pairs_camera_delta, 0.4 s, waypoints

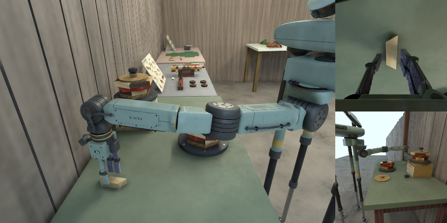R -198 214 707, 4 91 42, 23 -42 88, 47. Base. Camera 531, -4 -91 -42

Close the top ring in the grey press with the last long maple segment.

position x=+0 y=+24 z=+12 rotation rx=-0.2 ry=-0.1 rz=+0.3
